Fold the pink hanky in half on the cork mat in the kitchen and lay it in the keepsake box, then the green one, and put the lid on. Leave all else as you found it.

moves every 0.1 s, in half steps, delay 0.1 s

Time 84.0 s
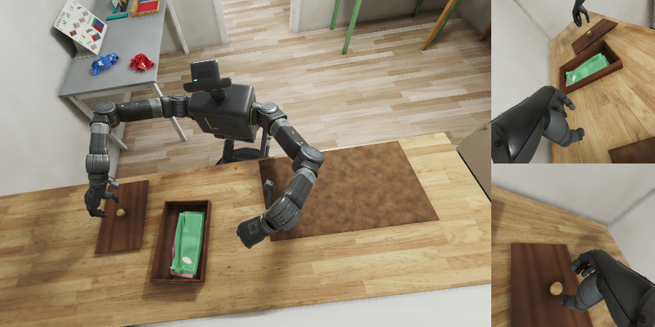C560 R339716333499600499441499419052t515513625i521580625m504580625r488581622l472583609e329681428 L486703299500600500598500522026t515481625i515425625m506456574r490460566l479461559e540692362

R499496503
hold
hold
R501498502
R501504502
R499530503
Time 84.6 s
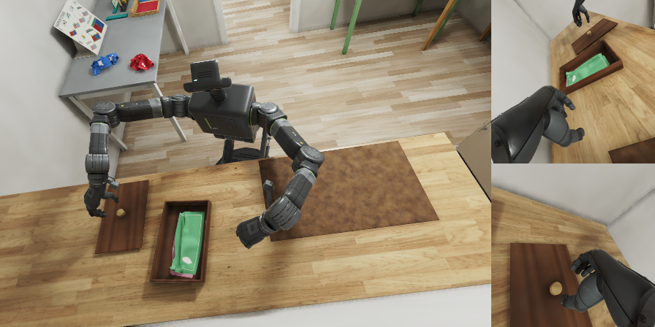C560 R339715333499600499441499419052t515513625i521580625m504580625r488581622l472583609e329681428 L486703299500600500598500522026t515481625i515425625m506456574r490460566l479461559e539692362

R499558503
R499570503
R499564503
R499556503
R501548502
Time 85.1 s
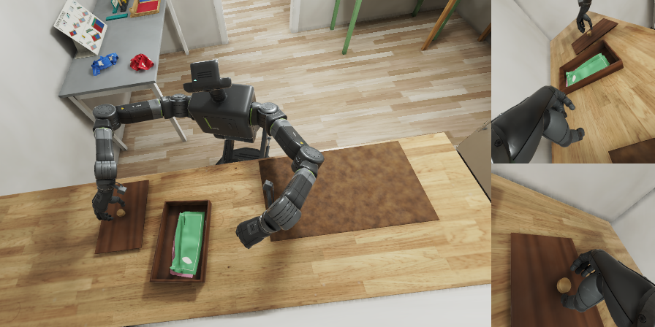C560 R339729333499600499441499419052t515513625i521580625m504580625r488581622l472583609e327685428 L485703299500600500598500522026t515481625i515425625m506456574r490460566l479461559e539692362

R501530502
hold
hold
Rt500503500i500497500m500497500r500497500l500498500
Rt500508500i500492500m500492500r500492500l500492500
Rt500512500i500488500m500488500r500488500l500489500
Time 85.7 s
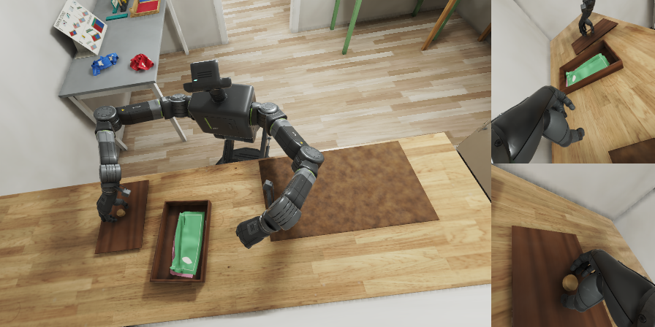C560 R339734333499600499441499419051t515514625i521580625m504580625r488581622l472582609e326688428 L486703299500600500598500522026t515481625i515425625m506456574r490460566l479461559e539692362

Rt500512500i500488500m500488500r500488500l500489500
Rt500511500i500489500m500489500r500489500l500489500
Rt500505498i500499499m500501499r500497500l500496500
Rt501514496i500497498m500502499
Rt502524491i500491496m500499498
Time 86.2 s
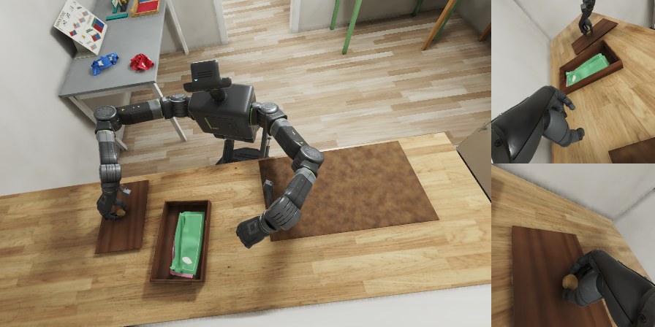C560 R339734333499600499441499419027t515524625i521566626m504565625r488565622l472567610e326688428 L486703300500600500597500522026t515481625i515425625m506456574r490460566l479461559e539692362

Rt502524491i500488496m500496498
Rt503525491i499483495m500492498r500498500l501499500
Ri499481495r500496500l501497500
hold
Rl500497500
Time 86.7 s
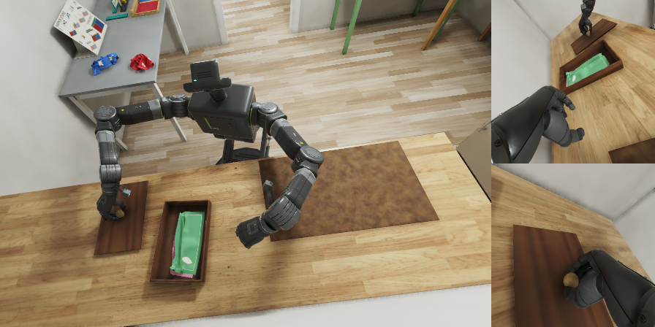C560 R339735333499600499441499419023t515529623i521568625m504566624r488565622l473567609e326688428 L485703299500600500598500522026t515481625i515425625m506456574r490460566l479461559e539692362

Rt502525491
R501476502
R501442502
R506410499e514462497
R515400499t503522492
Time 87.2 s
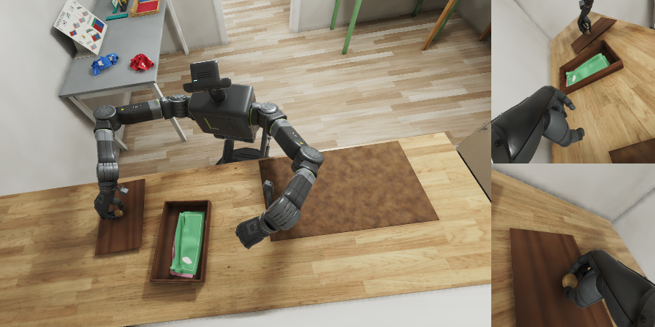C560 R338729333499600500441499419022t515530623i522567625m504566625r488563622l473564609e326687428 L485703299500600500598500522026t515481625i515425625m506456574r490460566l479461559e539692362

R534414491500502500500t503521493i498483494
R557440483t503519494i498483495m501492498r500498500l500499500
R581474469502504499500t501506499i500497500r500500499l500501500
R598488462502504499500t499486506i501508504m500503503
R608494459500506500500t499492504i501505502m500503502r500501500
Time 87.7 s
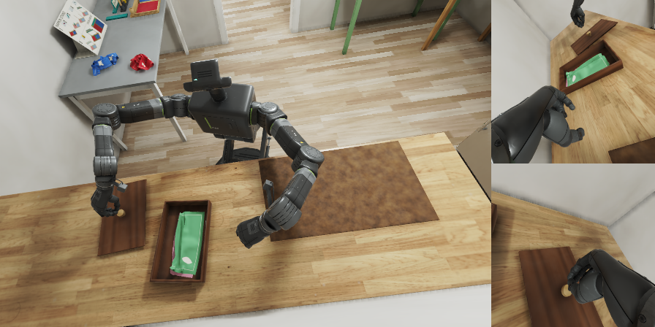C560 R351714328500600500439500420000t516545619i520556623m505558623r488562621l472564609e333678422 L486703299500600500597500522026t515481625i515425625m506456574r490460566l479461559e539692362

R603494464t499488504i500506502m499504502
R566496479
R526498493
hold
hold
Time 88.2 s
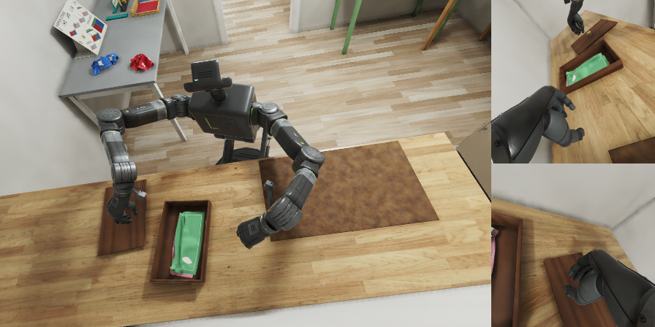C560 R367713322499600500438499422015t515532624i521562626m504562625r488563622l472565610e343675411 L486703299500600500597500522026t515481625i515425625m506456574r490460566l479461559e539692362

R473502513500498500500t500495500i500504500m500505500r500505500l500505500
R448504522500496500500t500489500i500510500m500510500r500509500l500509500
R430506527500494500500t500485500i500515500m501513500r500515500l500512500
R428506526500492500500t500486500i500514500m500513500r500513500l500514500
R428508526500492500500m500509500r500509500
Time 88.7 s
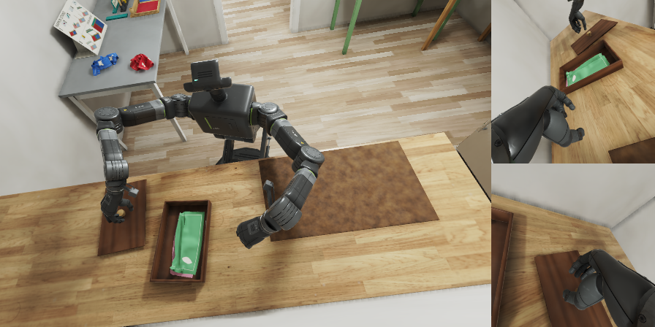C560 R357715325500600500440499420039t515520624i521574626m504574625r488575622l472575610e338677415 L486703299500600500598500522026t515481625i515425625m506456574r490460566l479461559e539692362

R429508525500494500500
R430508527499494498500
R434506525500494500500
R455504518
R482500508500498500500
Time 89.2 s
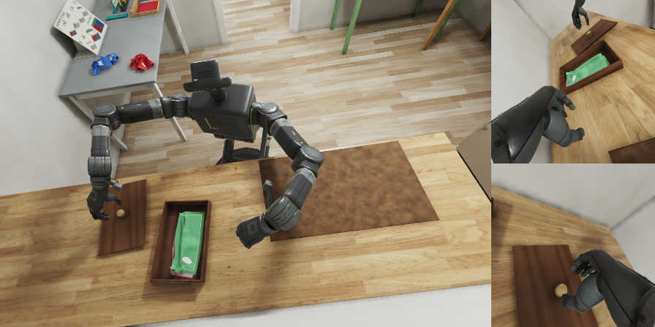C560 R341717331500600500444500417052t515514624i521580626m504580625r488581622l472583610e329682425 L486703299500600500598500522026t515481625i515425625m506456574r490460566l479461559e539692362

R499498503
hold
hold
R500530504
R497560506
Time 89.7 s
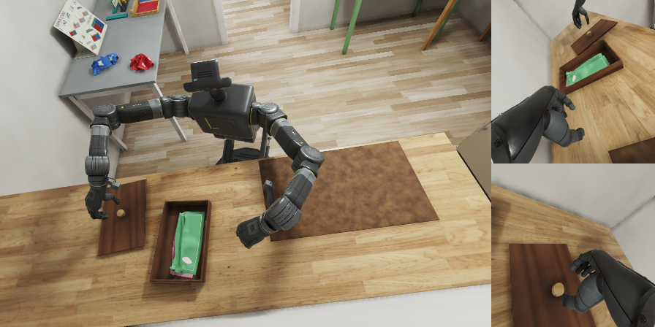C560 R340717331500600500445500417052t515514624i521580626m504580625r488581622l472583610e328683427 L486703299500600500598500522026t515481625i515425625m506456574r490460566l479461559e539692362

R497576506e490524503
R498562505
R500550504
R500540504
R501524502
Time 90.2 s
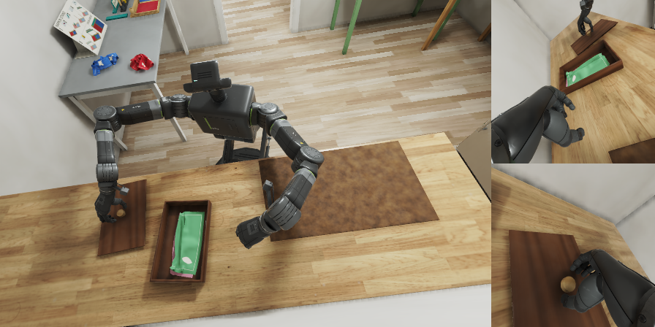C560 R339733332500600500445500417052t515514624i521580626m504580625r488581622l472583610e326688428 L485703299500600500597500522026t515481625i515425625m506456574r490460566l479461559e539693362

hold
hold
Rt500504500i500497500m500497500r500497500l500499500
Rt500506500i500495500m500495500r500495500l500497500
Rt500506500i500495500m500495500r500495500
Rt500504500i500495500m500495500r500495500l500497500
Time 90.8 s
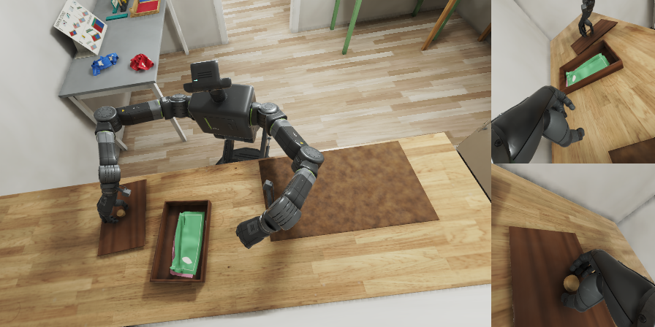C560 R339735332500600500445500417048t515516624i521579626m504579625r488579622l472582610e326689428 L486703299500600500598500522026t515481625i515425625m506456574r490460566l479461559e539692362

Rt500504500i500494500m500495500r500495500l500497500
Ri500494500m500495500r500494500l500497500
Rt500504500i500494500m500495500r500494500l500497500
Rt500499500i500494500m500495500r500494500l500497500
Ri500494500m500495500r500494500l500496500
